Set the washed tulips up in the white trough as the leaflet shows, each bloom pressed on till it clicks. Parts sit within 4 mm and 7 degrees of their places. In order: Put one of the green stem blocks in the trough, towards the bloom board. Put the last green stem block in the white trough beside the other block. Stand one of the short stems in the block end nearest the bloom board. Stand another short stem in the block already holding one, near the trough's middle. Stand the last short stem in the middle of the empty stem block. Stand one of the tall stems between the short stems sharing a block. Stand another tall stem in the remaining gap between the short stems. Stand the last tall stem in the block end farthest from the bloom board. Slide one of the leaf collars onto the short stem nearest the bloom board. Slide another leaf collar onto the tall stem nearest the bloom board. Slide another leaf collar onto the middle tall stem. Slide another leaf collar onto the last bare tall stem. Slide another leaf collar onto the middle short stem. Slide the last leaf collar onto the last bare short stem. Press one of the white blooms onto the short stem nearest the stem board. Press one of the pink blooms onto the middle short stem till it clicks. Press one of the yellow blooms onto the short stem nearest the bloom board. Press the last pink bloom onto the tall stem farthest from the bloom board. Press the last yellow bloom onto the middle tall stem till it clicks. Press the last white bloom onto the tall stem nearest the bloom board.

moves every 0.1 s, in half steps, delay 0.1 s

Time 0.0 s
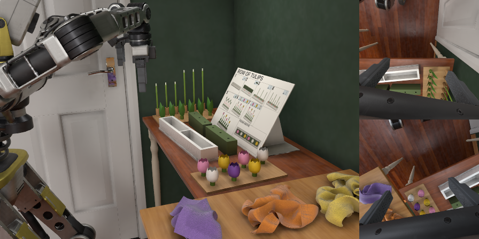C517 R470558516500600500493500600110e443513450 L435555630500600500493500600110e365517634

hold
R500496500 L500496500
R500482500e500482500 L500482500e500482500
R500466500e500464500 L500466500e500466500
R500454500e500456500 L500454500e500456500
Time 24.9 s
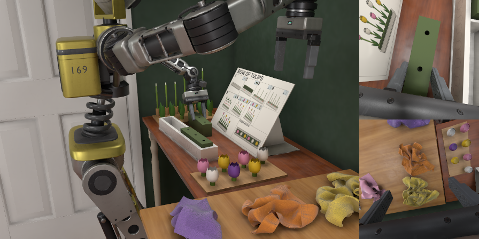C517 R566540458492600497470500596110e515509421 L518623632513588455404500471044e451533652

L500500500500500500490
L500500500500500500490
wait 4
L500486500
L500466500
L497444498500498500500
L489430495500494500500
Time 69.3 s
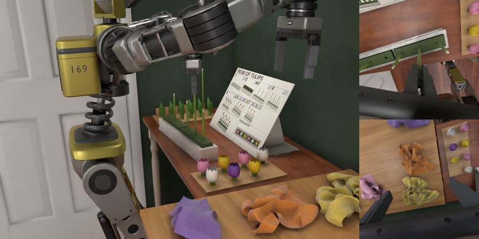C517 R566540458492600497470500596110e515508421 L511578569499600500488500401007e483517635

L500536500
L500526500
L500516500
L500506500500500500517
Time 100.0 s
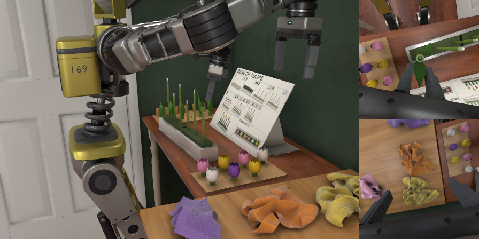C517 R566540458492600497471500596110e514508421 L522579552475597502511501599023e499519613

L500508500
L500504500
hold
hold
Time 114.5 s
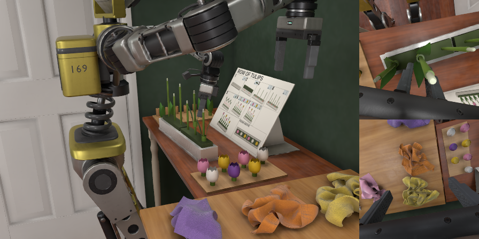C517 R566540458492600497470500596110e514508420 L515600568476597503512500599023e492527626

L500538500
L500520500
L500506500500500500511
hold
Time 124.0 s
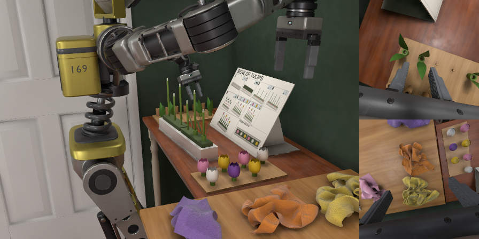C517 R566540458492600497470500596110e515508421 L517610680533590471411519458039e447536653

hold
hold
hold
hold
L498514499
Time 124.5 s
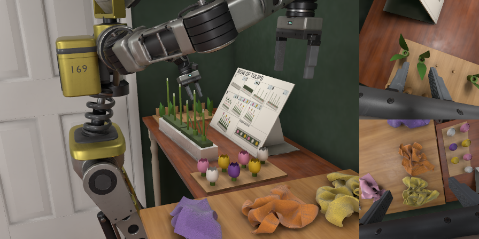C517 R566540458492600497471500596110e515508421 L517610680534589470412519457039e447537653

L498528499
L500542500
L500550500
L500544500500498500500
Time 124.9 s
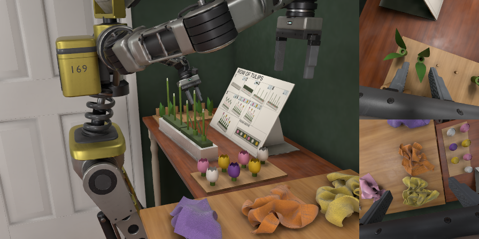C517 R566540458492600497470500596110e515508421 L517617680534589470412519457039e449540652

L500532500
L500516500
hold
hold
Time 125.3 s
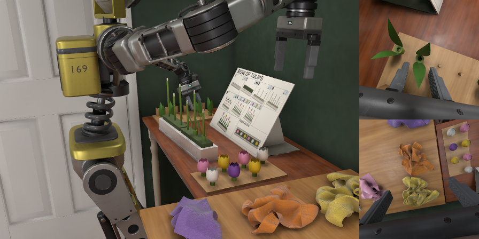C517 R566540458492600497470500596110e515508421 L517623679535589470412519456039e452544650

L499500502501500498461
hold
L500500500
hold
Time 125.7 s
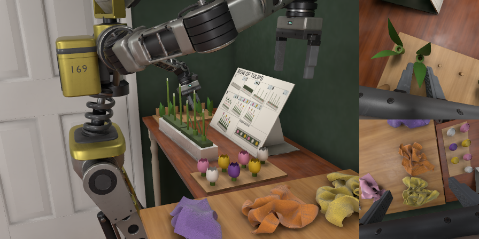C517 R566540458492600497470500596110e515508421 L517623680535589470412520456024e451544650

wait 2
L500480500
L500460500500502500500
L499452497502510501500
L497454491503520502500
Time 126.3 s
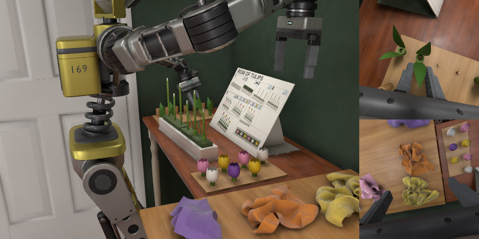C517 R566540458492600497470500596110e515508421 L517617680535589470412520458024e449541651

L496456478503530502500
L492456466504534501500
L490458457504536501500e480470508
L490462454504538501500e484472506
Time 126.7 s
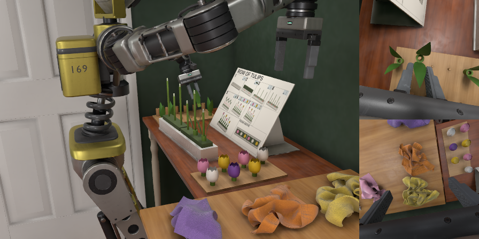C517 R566540458492600497470500596110e515508421 L516607674527590467404520479024e446536653

L491466453504538501500
L489468452506536502500
L488468450506536502500
L489468452503536502500
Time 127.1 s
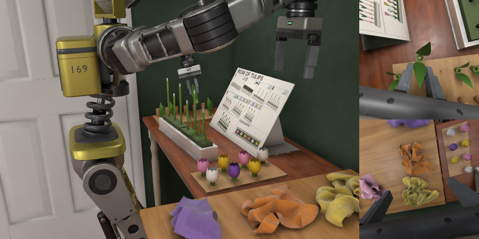C517 R566540458492600497470500596110e515508421 L514600663516592465402520508024e442531654

L489470452503536502500
L489470452504536501500
L489468452506538502500
L489468452506538502500
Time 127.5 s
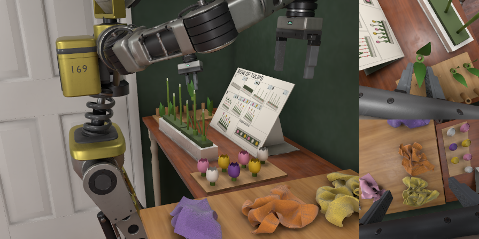C517 R566540458492600497470500596110e515508421 L511593653505594465408518536024e440528654

L492470451504536501500
L489470452503536502500
L488470453506536502500
L489470452506536502500
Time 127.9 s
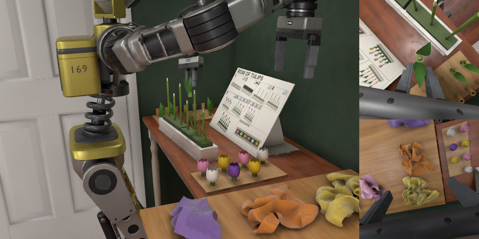C517 R566540459492600497470500596110e515508421 L509586642495595470422515561024e440526654

L491468453504536501500
L491468453503538502500
L491470453505536503500e519486496
L491470453506536502500e519482496
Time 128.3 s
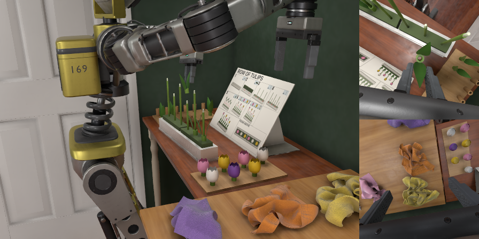C517 R566540458492600497470500596110e515508421 L507579631486596476442511581024e442525654

L491470453504536501500
L490470454504536501500
L492468456506536502500
L493468454505536503500
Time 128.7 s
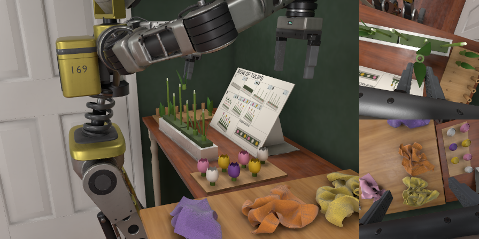C517 R566540458492600497471500596110e515509421 L505572621480597486467507594024e447521653

L491468453503538502500
L492468456504536501500
L493470457506534502500
L494472459506532502500
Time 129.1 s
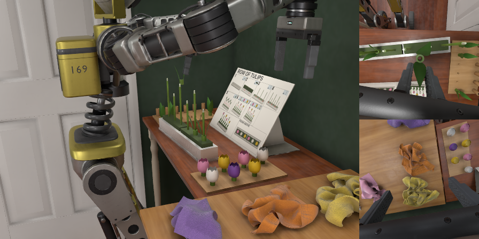C517 R566540458492600497470500596110e515509421 L503565611477597496494503600024e454518651

L494478469503526502500
L496486481502516501500
L498492489500508500500
hold
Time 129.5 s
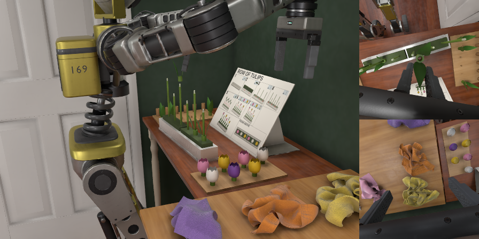C517 R566540458492600497470500596110e515509421 L502561605476597503511500599024e460516649

L500500500
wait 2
L500502490
L496506481
L498510482
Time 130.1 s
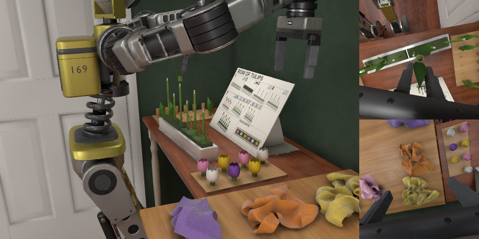C517 R566540459492600497470500596110e515509421 L502561604476597502512501599024e460516649

L499510487
L499506494
hold
hold
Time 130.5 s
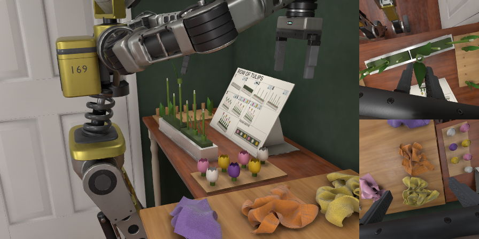C517 R566540458492600497470500596110e515509421 L501563601476597503512500599024e462516648

L500502500
L500506500
L500510500e501496498
L500512500
L500510500
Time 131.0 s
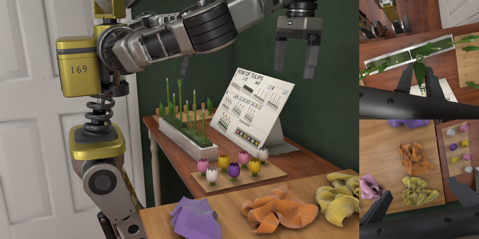C517 R566540458492600497470500596110e515509421 L501564601475597502512500599024e462516648

L500510500
L500512500
L500512500
L500510500
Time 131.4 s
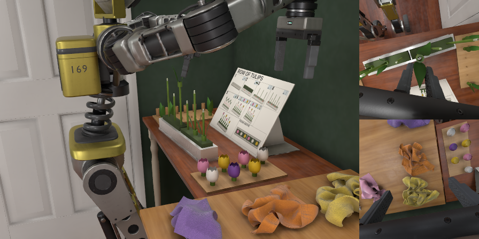C517 R566540458492600497470500596110e515508421 L501567601476597502512500599024e462517648

hold
hold
L500502500
L500516500
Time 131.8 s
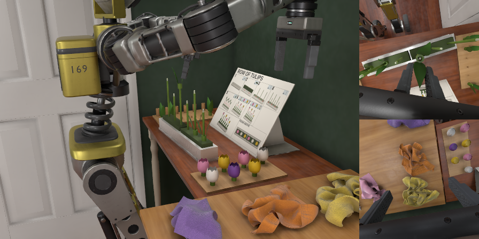C517 R566540458492600497471500596110e515508421 L501568601476597502512500599024e462517648

L500534500
L500552500
L500564500
L500570500
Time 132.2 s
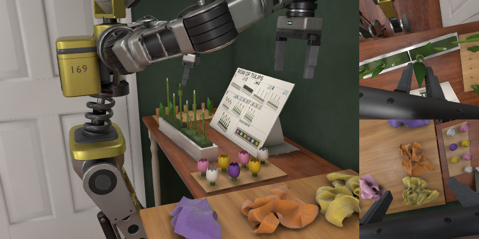C517 R566540458492600497470500596110e515508421 L501577601475597502512500599024e462520649

L500570500
L500570500e503522499
L500572500
L502570501
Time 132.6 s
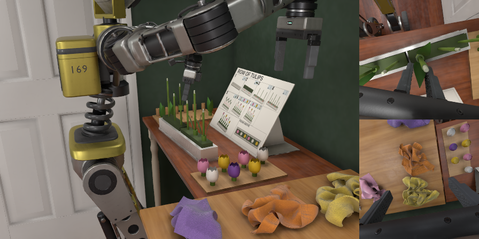C517 R566540458492600497471500596110e515509421 L501593601475597502512500599024e463526648

L500566500
L500554500
L500538500
L500518500
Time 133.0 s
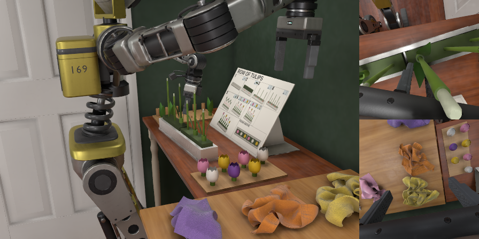C517 R566540458492600497471500596110e515509421 L501606601475597502512500599024e464532647

L500504500501500498510
hold
L500500500
hold
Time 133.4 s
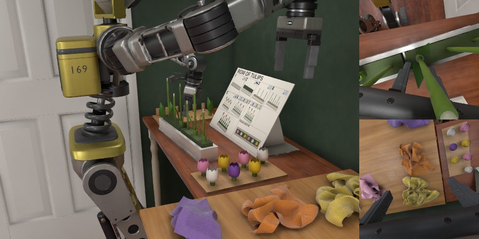C517 R566540458492600497470500596110e515509421 L501607601476597503512500599034e465533647

hold
hold
hold
L500480500
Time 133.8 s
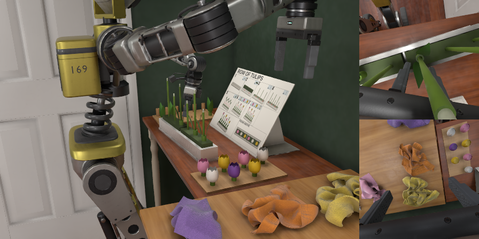C517 R566540458492600497470500596110e515509421 L501607601476597503512500599034e465533647

L500458500
L501436498
L500420500
L500412500e494460505
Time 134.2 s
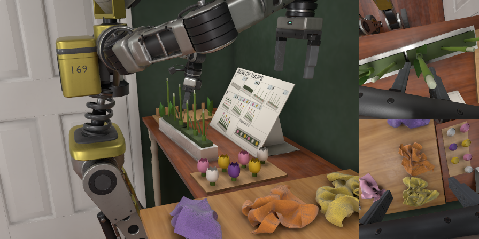C517 R566540458492600497470500596110e515509421 L502596601476597503512500599034e464530648

L500412500499500502500e493458503
L500412500
L500416500
L500436500500492500500
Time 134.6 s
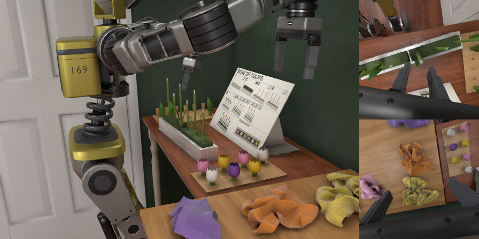C517 R566540458492600497471500596110e515509421 L502577601476597502512500599034e462522649

L502460501500482500500
L507476505500472500500
L512484508499466502500
L517492511499464502500
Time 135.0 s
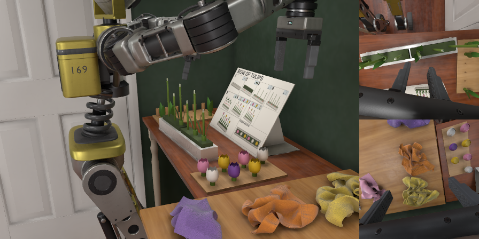C517 R566540458492600497470500596110e515509421 L502568602476597498496501600034e461518649

L517498514502464501500
L517504514502462501500
L517506514500462500500e489498505
L516506516500464500500e491494503
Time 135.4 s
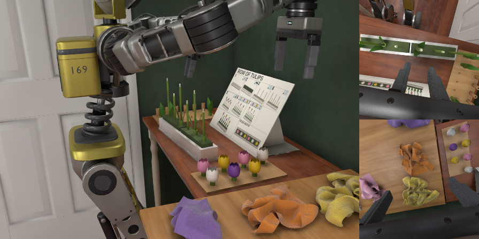C517 R566540458492600497470500596110e515509421 L506568604477597492467500595034e460518649

L516506516501464498500e491498503
L516508516501464498500
L516508516500462500500
L515508517500462500500
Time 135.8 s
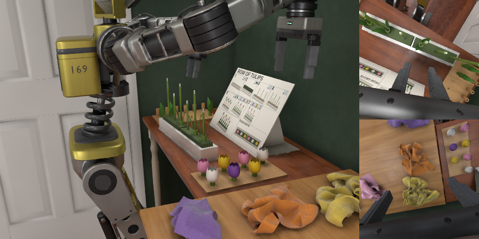C517 R566540458492600497471500596110e515509421 L510569608480597486442500582034e458518650

L516510516500464500500
L516510516500464500500
L516508516500464500500
L515508517500464500500
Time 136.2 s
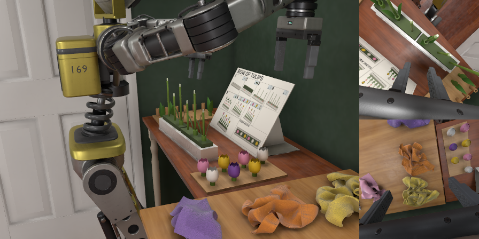C517 R566540458492600497471500596110e515509421 L513571612485597481422500562034e456519651

L513510516500464500506
L513510516501462498500
L515510517501462498500
L515510517500464500500
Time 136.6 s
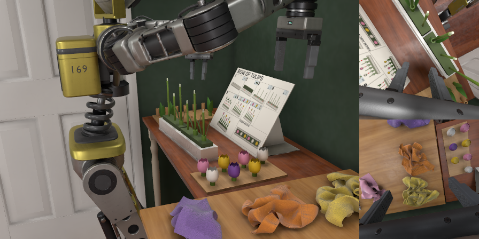C517 R566540458492600497470500596110e515509421 L516573615491597478407500537040e454521652

L515510517500464500500
L514510519500464500500
L512510518500464500500
L513510516500464500500e492494502
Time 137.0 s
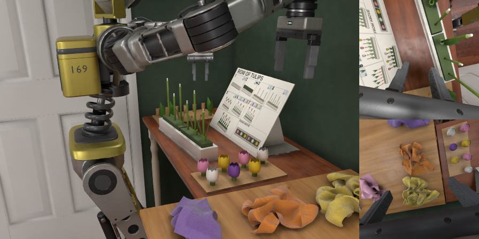C517 R566540458492600497470500596110e515509421 L520576619497597476400500510040e452522652

L514510519500462500500
L514510519501462498500
L514512519500464500500
L514510519500464500500
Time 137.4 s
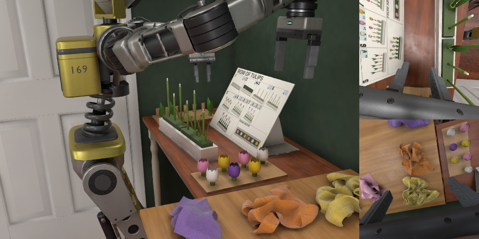C517 R566540458492600497471500596110e515509421 L522578623505597476402500481040e450521653

L514510519500464500500
L511510520501464498500
L511512520501462498500
L513512521500462500500
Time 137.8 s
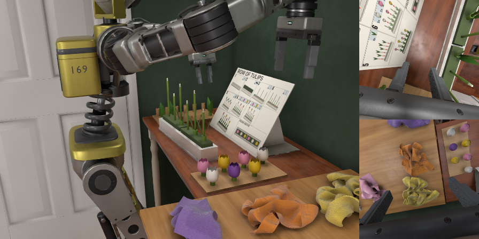C517 R566540458492600497470500596110e515509421 L525580628511597479411500454040e449522653

L513512521500464500500
L511510520500464500500
L509510518500466500500
L507506512500480500500
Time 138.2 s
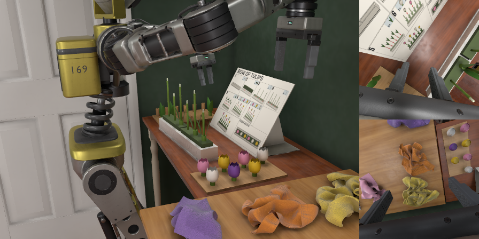C517 R566540458492600497470500596110e515509421 L528583632517597482428500431040e448523653

hold
hold
hold
L506504509500484500500
L509510518500468500500
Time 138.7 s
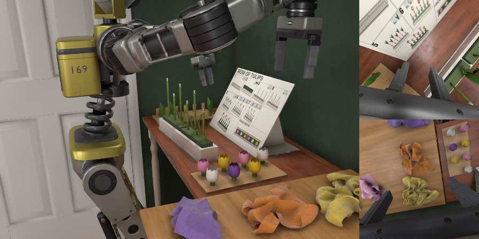C517 R566540458492600497470500596110e515509421 L528583633518597483432500427040e448523653

L510512521500464500500
L510512521500462500500
L510512521500462500500
L510512521500464500500e501492498
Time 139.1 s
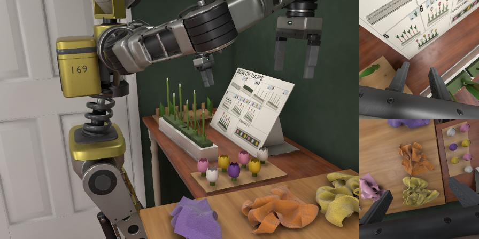C517 R566540458492600497470500596110e515509421 L531586637521597488453500412040e448524653

L510512521501464498500e506492499
L510510521500464500500e506500499
L507512522500462500500
L507512522500462500500
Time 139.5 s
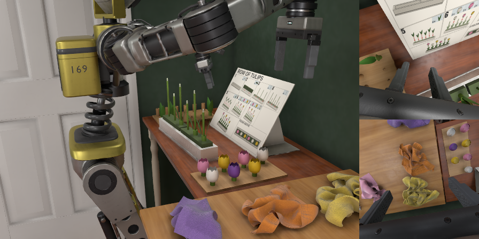C517 R566540458492600497470500596110e515509421 L533588642524597495480500402040e449523653

L507512522502464501500
L507512522502464501500
L508512520500464500500
L507512522500464500500
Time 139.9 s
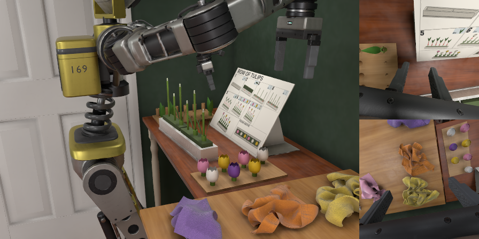C517 R566540458492600497470500596110e515509421 L534591647524597502508500400040e451524653

L506512523500462500500
L507512522500462500500
L505512521501464498500
L504512522501464498500
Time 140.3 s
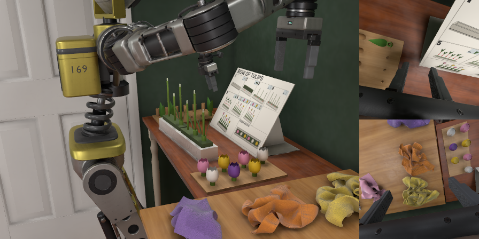C517 R566540458492600497470500596110e515509421 L536594652522597508536500407040e453525652

L504512522500464500500
L505512521500464500500
L505512521500464500500
L503514521500462500500
